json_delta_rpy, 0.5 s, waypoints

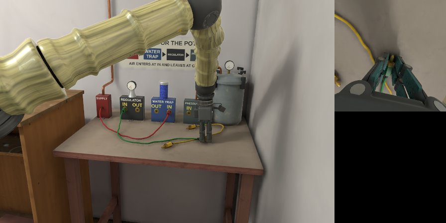R 818 -498 22, 2 -7 -100, -98 -20 -1, 19. Base. Camera -255 -746 487, 88 36 -31, 38 -93 2

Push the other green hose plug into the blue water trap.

{"arm": {"position": {"x": -14.0, "y": -22.1, "z": 13.4}, "rotation": {"roll": 0.0, "pitch": 0.0, "yaw": -5.7}, "grip": 0.00}, "base": {"forward": 0.1, "left": 0.0, "turn_left": 0.0}}
